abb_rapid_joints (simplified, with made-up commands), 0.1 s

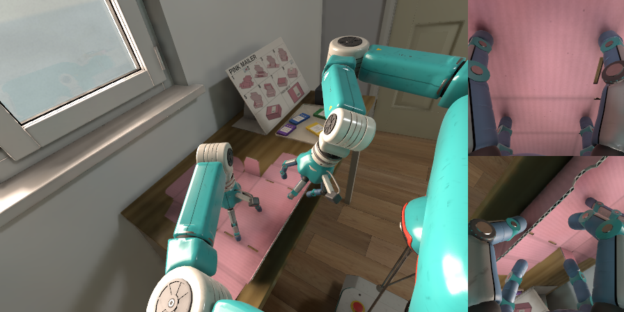R joints 102 35 -77 127 69 -92 114, 388 -35 821, 47 4 -88, 89 -1 47, 62, tips 0 -36 123, 39 0 123, 0 39 123, -40 0 123. L joints 81 30 -59 81 77 -98 18, 525 89 752, 0 0 -100, -70 71 0, 126, tips 0 72 123, 73 0 123, 0 -73 123, -73 0 123. Torso joints 260. Base. Camera 205 341 1273, 57 -55 -61, -78 -59 -20
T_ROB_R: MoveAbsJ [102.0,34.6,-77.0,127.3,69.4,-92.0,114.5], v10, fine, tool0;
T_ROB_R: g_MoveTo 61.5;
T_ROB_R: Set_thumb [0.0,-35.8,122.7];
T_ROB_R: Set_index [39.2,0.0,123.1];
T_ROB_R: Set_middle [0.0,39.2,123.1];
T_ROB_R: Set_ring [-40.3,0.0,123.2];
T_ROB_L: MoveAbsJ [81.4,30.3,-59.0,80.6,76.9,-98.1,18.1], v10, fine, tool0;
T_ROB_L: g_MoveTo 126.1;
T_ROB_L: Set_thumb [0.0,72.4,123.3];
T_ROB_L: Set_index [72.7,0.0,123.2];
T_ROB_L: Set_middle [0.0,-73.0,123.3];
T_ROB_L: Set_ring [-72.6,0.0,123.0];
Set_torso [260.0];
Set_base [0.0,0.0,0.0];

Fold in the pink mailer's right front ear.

T_ROB_R: MoveAbsJ [97.4,41.3,-70.1,125.9,81.8,-84.9,103.9], v300, fine, tool0;
T_ROB_R: g_MoveTo 65.5;
T_ROB_R: Set_thumb [0.0,-39.4,123.3];
T_ROB_R: Set_index [39.5,0.0,123.2];
T_ROB_R: Set_middle [0.0,39.5,123.2];
T_ROB_R: Set_ring [-40.6,0.0,123.2];
T_ROB_L: MoveAbsJ [79.8,30.2,-59.9,80.8,75.7,-96.4,17.8], v100, fine, tool0;
T_ROB_L: g_MoveTo 117.6;
T_ROB_L: Set_thumb [0.0,59.4,127.3];
T_ROB_L: Set_index [63.2,0.0,126.9];
T_ROB_L: Set_middle [0.0,-67.0,125.0];
T_ROB_L: Set_ring [-62.0,0.0,126.4];
Set_torso [258.7];
